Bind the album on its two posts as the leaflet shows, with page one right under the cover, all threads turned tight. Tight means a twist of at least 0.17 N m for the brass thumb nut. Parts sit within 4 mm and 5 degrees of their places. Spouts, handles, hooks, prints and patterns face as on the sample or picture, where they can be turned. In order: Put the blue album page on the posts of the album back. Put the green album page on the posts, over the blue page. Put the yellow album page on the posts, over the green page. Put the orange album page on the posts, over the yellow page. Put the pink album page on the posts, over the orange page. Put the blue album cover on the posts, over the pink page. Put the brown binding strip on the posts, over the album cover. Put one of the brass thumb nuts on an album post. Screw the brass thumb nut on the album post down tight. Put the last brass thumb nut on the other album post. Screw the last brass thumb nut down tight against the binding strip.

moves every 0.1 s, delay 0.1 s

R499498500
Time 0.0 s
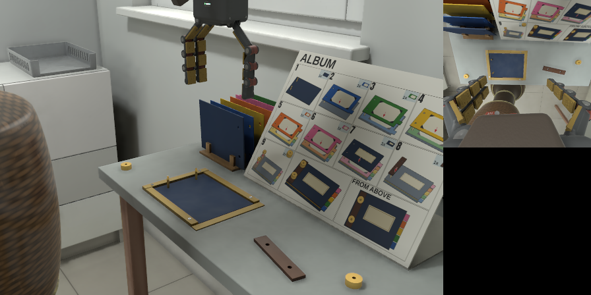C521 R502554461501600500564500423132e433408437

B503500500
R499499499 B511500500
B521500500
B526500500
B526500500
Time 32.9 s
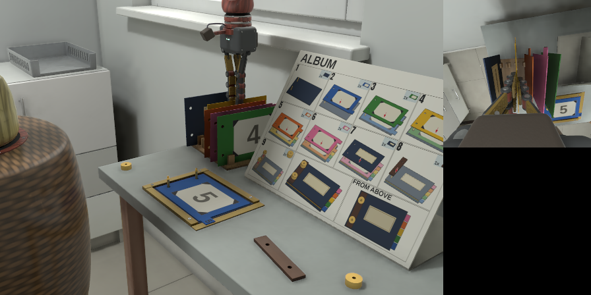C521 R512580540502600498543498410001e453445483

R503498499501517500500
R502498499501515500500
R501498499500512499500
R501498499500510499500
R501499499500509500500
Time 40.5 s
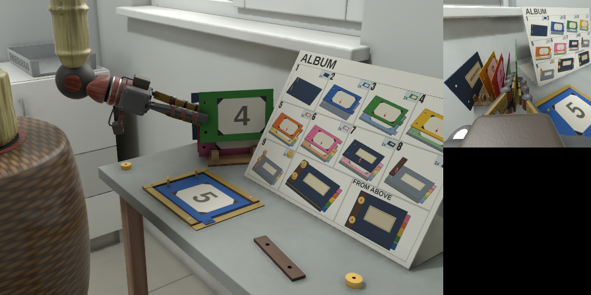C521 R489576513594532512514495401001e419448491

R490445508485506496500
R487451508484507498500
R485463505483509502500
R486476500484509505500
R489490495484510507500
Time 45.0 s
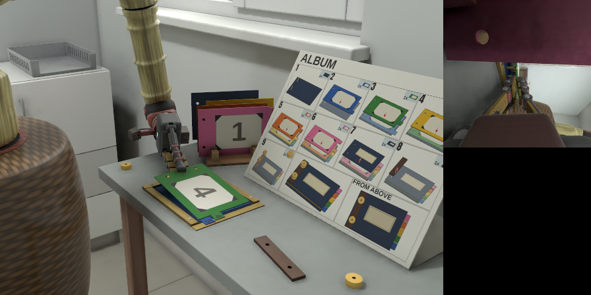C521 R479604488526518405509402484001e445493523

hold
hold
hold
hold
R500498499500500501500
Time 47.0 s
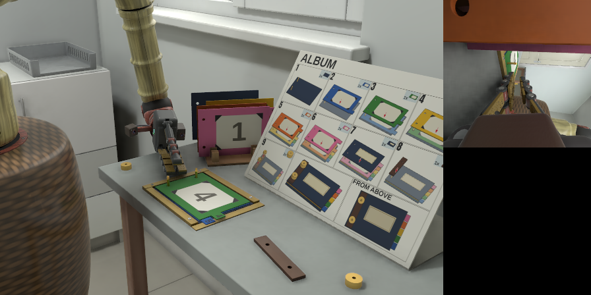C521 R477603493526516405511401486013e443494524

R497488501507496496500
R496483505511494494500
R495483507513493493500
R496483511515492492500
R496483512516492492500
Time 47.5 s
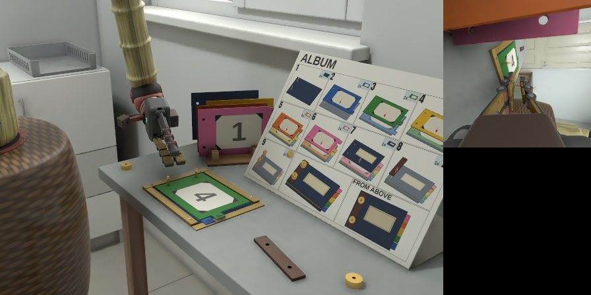C521 R475596496537528411504404471013e434477521

R497483513516492492500
R498484514516492492500
R498484515515492492500
R498484516515492492500
R498484517515492492500
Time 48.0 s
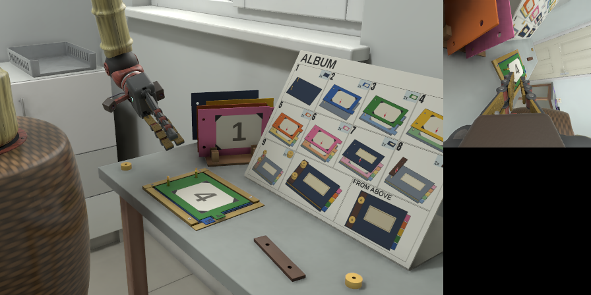C521 R473589503554544429497416445013e423460514

R499484517516492492500
R499485517516492492500
R499485517516492492500
R499485518515493492500
R499485519515493492500
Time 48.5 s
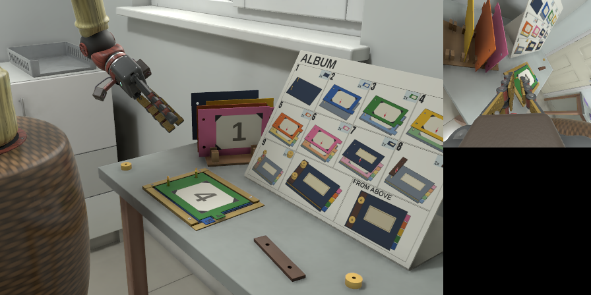C521 R473581513570553452496436423013e415448505

R499486519515492491500
R499486518516491491500
R500487517516491492500
R500488518515492492500
R502489518515492492500
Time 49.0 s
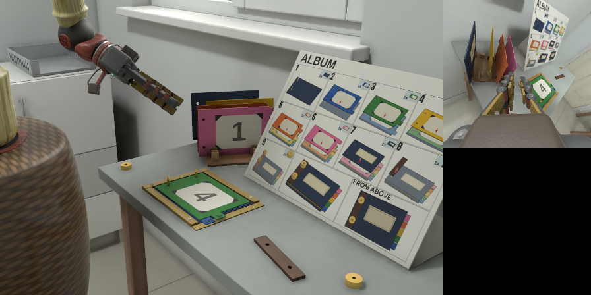C521 R472575523583551478500460408013e409443498

R503491517515492492500
R505493515515492491500
R507495515515492491500
R508498513514493493500
R508501509512494494500
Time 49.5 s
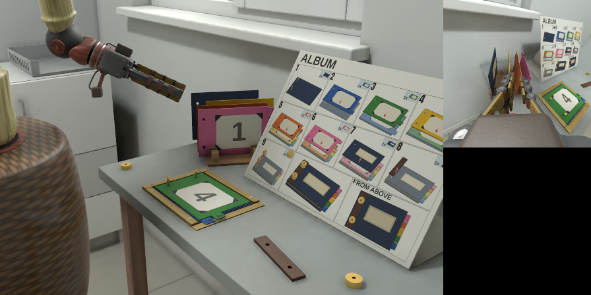C521 R475572533592540503509485402013e408446497

R507503505508495495500
R506504502505496497500
R504502500503498498500
hold
R500498499
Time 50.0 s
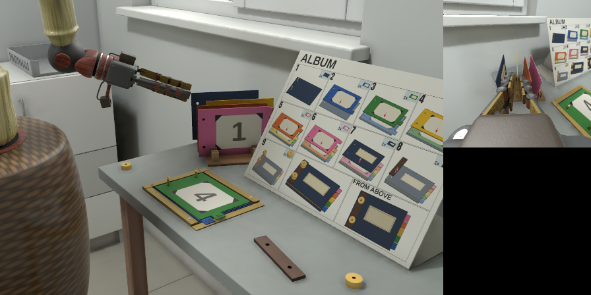C521 R478574535593533513515496401013e409450499

hold
R501499499
R506507498
R513517499501500501500
R519526500
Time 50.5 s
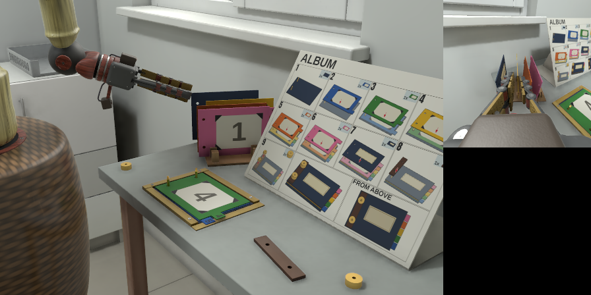C521 R479576535593534513515496401013e412453501

R522529500
R521528499500499500500
R519525500500499500487
R514519500
R510514499
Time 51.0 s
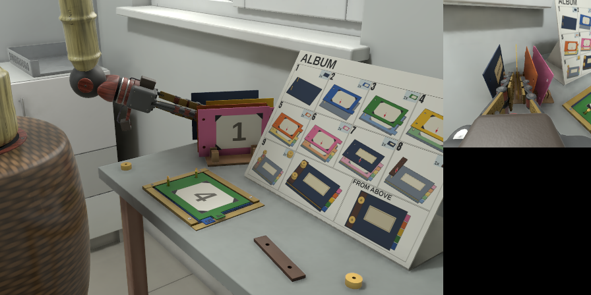C521 R490591536593534513515496401013e421466507

hold
R501501499
hold
hold
hold
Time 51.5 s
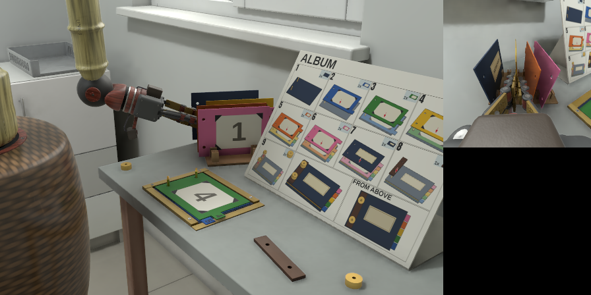C521 R492594536593534513516496401002e422468508

hold
R500486499
R499472500
R498456502498500498500
R496448502497501495500
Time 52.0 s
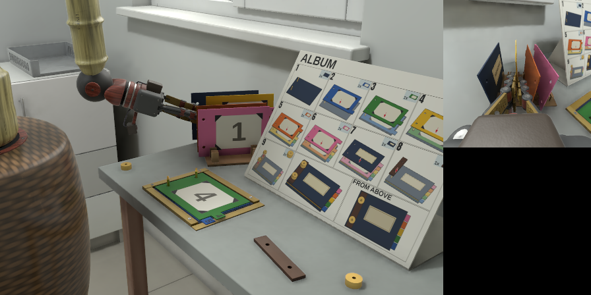C521 R492587537593534513516496401001e420459504

R495442503494503494500
R494441504492504493500
R490443504489506494500
R487448501486508496500
R485460495484510500500
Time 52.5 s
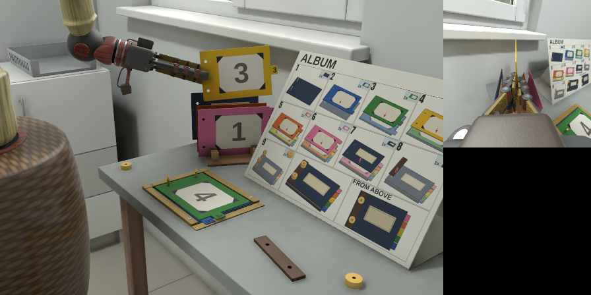C521 R488558539596527504509480402001e412442495

R485476486483510504500
R487494477484510507500
R489506470485511508500
R492514467486511509500
R493518467486511510500
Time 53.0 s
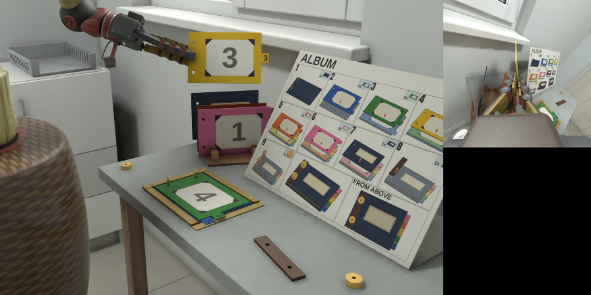C521 R481552529592533478496454411001e410438494

R494519468485511510500
R495518471485511510500
R496518473486511510500
R497519473486511510500
R498519474486510510500
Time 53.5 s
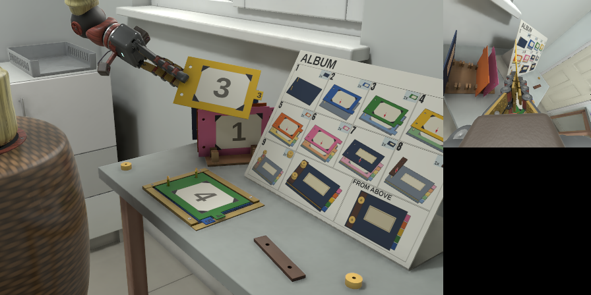C521 R479563514578540452491431428001e415443501

R499519474486510510500
R500519475487511509500
R501519476487511509500
R501519477486510510500
R500519478486510510500
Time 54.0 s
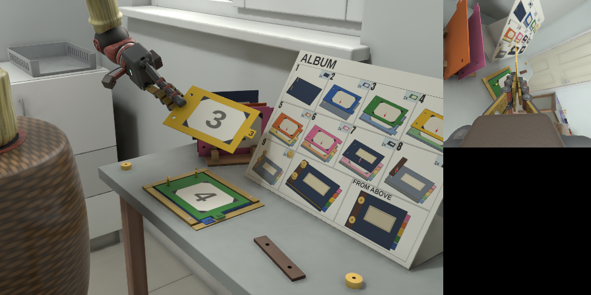C521 R479573502560537429493414449001e425455509

R500518480486511509500
R501517482487511509500
R501517484487510509500
R501516485487510509500
R501515488488509508500
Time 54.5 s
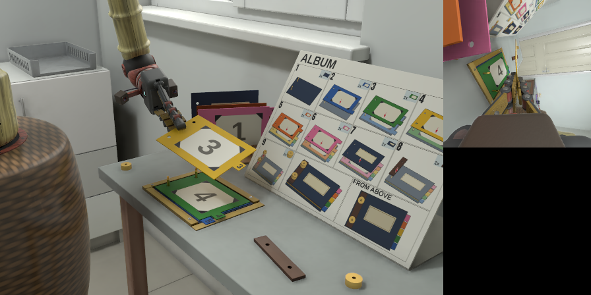C521 R479584493539525411501404473001e437472517

R501513491490507507500
R500511494492505505500
R499508496494504504500
R499504497
hold
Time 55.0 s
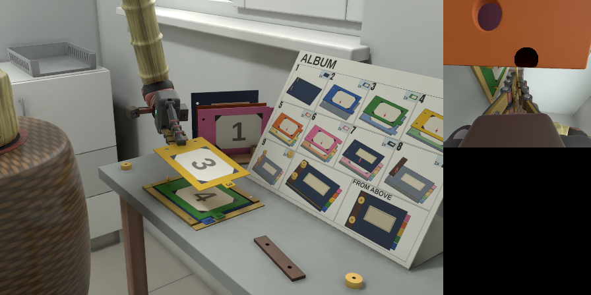C521 R479590490526514405509401488001e444483520

hold
R500499499
hold
hold
R501509496
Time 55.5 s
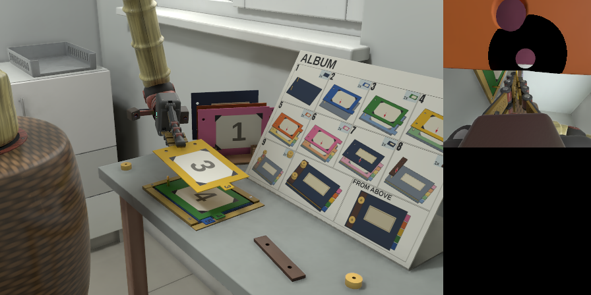C521 R479590490526514405509401488001e444483520

R502519493501500501500
R503523492501500501500
R502520494
R501516495
R500512497
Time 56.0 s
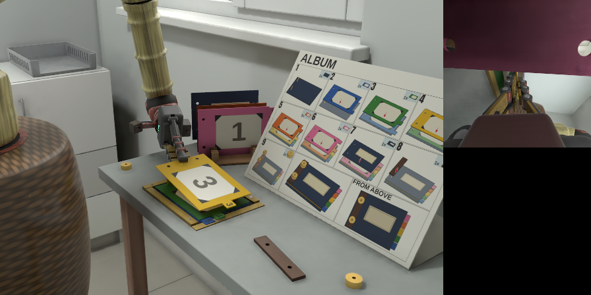C521 R481600488526515405510401487001e446492522

R499508499502500499500
R499505500503500499500
R498502502504500500500
R497501503
R497502503
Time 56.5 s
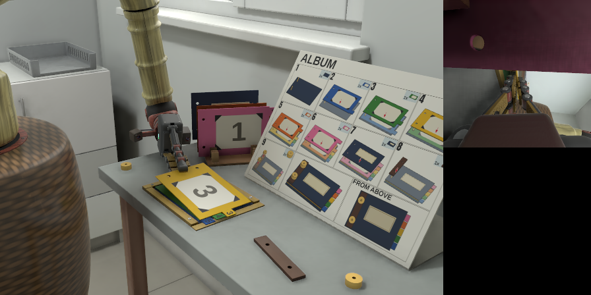C521 R480603488526517405509402485001e446493522

R499502501503501501510
R500500500503501501507
hold
hold
hold
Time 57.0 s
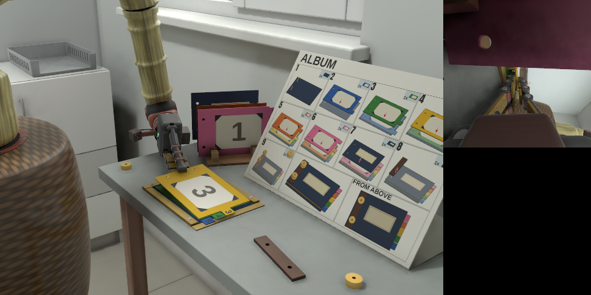C521 R480604489526518405509402483010e446493522

hold
R499499499
R497497503498500500500
R494494507495499500500
R491494512
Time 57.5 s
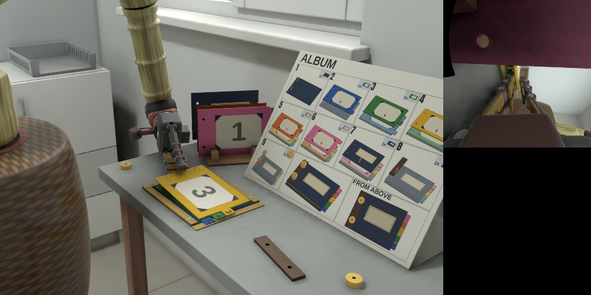C521 R479604490526517405509402484013e444494523

R489496514498500500500
R493496510
R497496503
R501497497
R502498495
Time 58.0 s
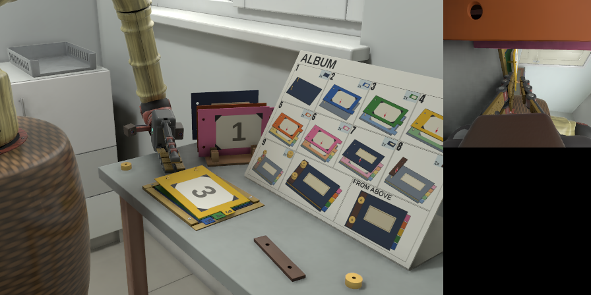C521 R475602495526515405509401487013e442495525

R503500495
R502500496
R501500497
R501500498
hold
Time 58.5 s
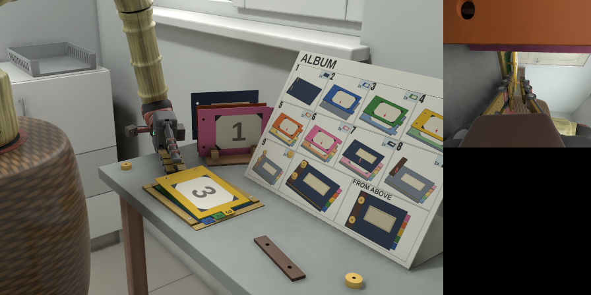C521 R477603493526515405509401487013e443495525

R500499498
hold
hold
R497492499505500503500
R496487500509500506500
R498488498
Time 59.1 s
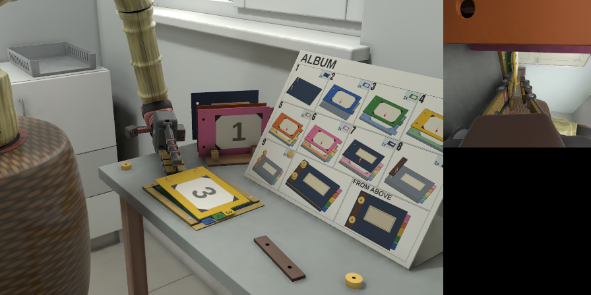C521 R476601493526519405512402483013e442488523

R501496495503500502500
R502502495
R503501497
R501500497
hold
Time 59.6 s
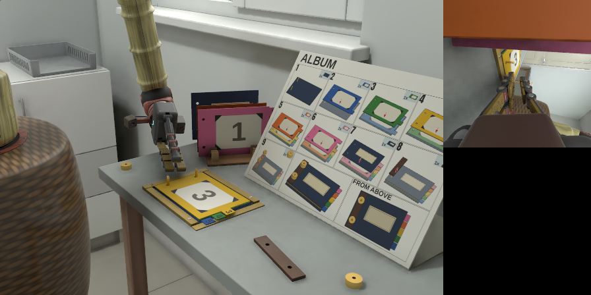C521 R477601492525524406515403479013e443486522

hold
hold
R498494500503498498500
R497489502507496496500
R496484504511494494500
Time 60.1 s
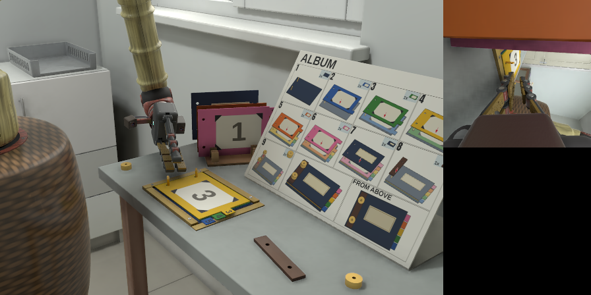C521 R476599492527526407514404477013e440482521

R495483506514494492500
R496484509515493491500
R496485511515493491500
R497485512516493491500
R498484512516493491500
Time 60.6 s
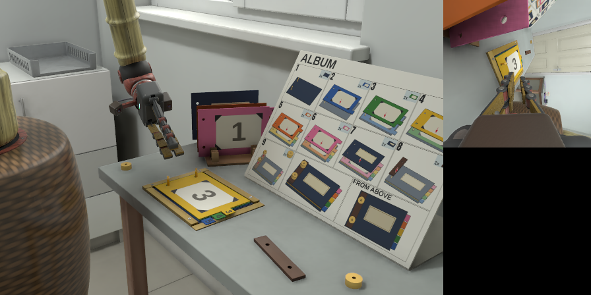C521 R474592497543543420504411455013e430463514

R499485512516493491500
R499485512516493491500
R499485513516493492500
R499485513516493492500
R499485514516493491500
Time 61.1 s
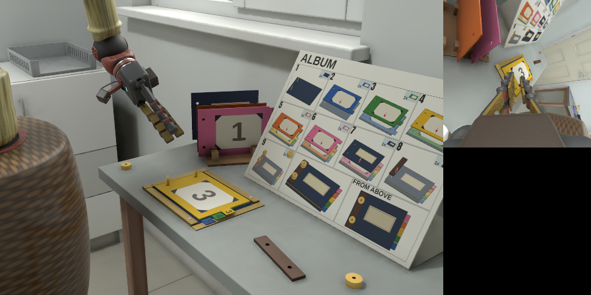C521 R473585504560555442499428431013e420449504

R499485514516493491500
R499486514515493491500
R500486513515493491500
R500487513516493491500
R500487513516493491500
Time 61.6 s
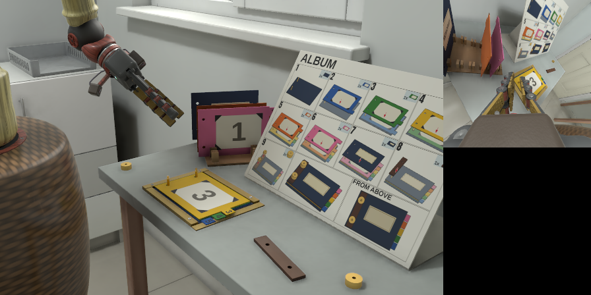C521 R473578512575557467499450413013e412441495

R500488513516493491500
R501489513516493491500
R502490512516493492500
R502491511516493491500
R504493510516493491500
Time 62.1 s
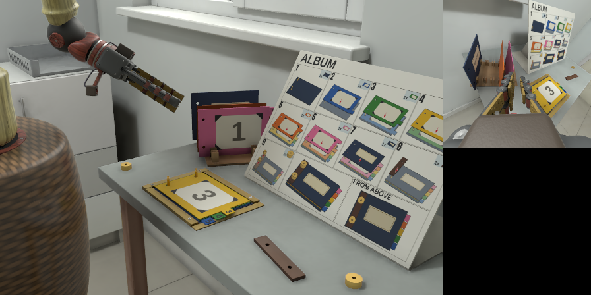C521 R474573519586550493505477403013e408440489

R506495510515493491500
R507499508513494492500
R507501506512495493500
R506503504509496495500
R505504502506497497500
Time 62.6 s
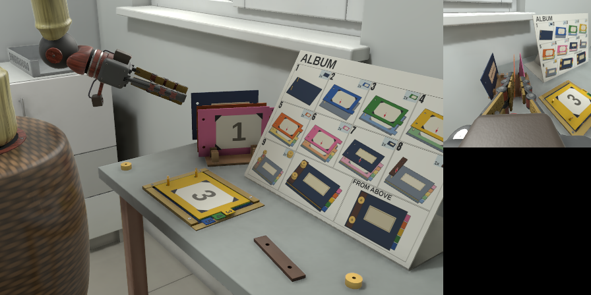C521 R477573524592537513514500401013e409447490

R503502500503498498500
R501500499
hold
hold
R501509498
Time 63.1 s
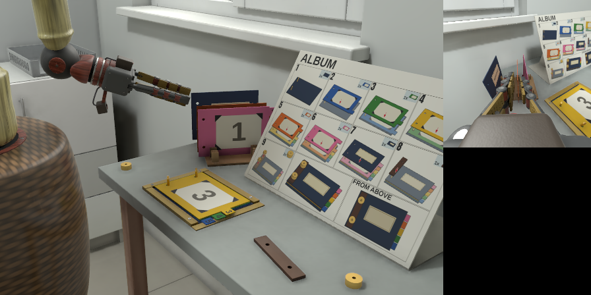C521 R478574525593534516516504401013e410448491

R503520499501500500500
R507528500
R511529501
R514528501
R515524501500500501487
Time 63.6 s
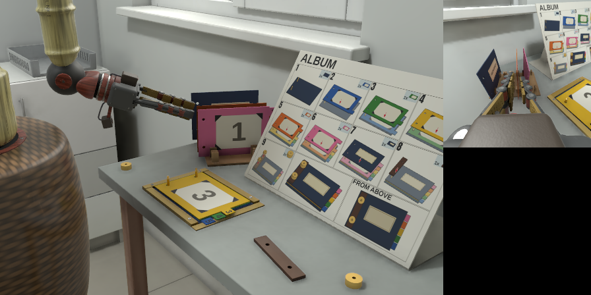C521 R481586526593534516516504401013e415461500

R513518501
R509512501
R505505499
Re499505493
Re498504492
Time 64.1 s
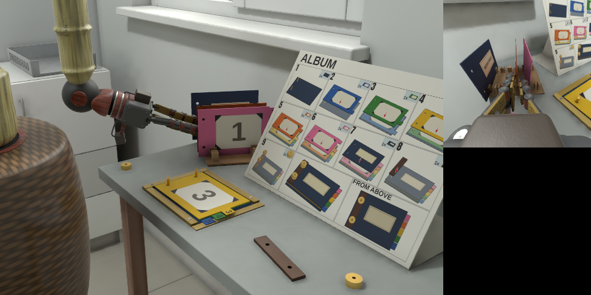C521 R487594527593534516516504401002e419467502

hold
hold
R500499499500500500500
hold
hold
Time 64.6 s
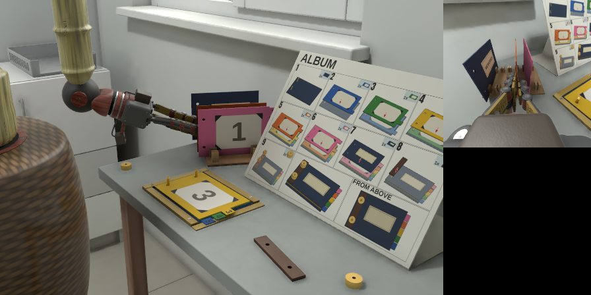C521 R487594527593534516516504401001e419467501

hold
R499485498
R500471498
R500455498498501498500
R500447499495502495500
R499442501492503493500
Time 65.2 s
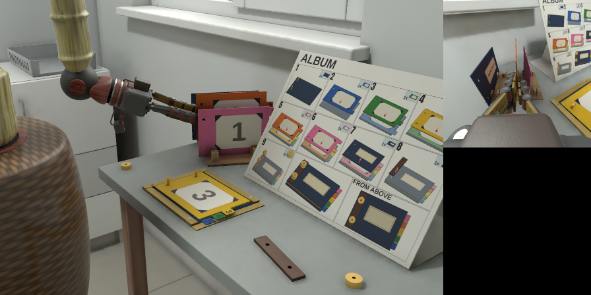C521 R487581526593533515516502401001e416454493

R498441502490505493500
R495441502487507494500
R492446501485508496500
R489460496483509500500
R489475489483510504500
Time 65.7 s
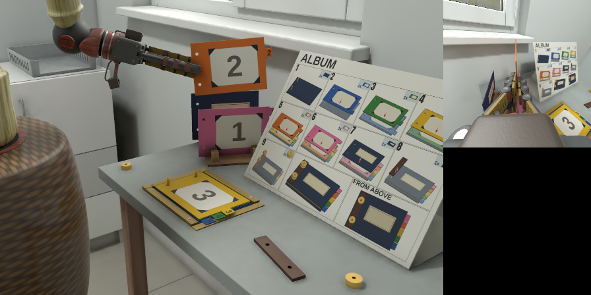C521 R484553527596527500506479402001e409438485

R490493481484511507500
R493507475485511509500
R495517472485510509500
R497521472485510510500
R499522473485510510500
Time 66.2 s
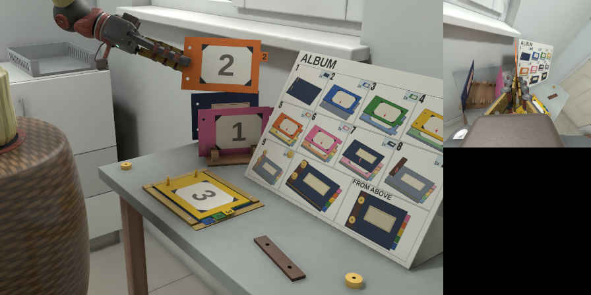C521 R480554516589536474494452412001e410437488

R500522475485510511500
R500522476486510511500
R501521477486510510500
R501520479486510510500
R500520479486511510500
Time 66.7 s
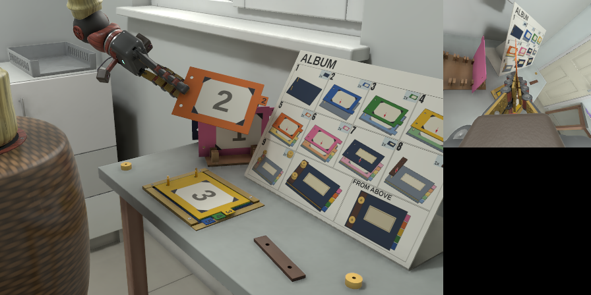C521 R480566504575541448491429430001e418444497

R499520480485511510500
R499519482485510509500
R499518484486510509500
R499517484486510509500
R499516486486510510500
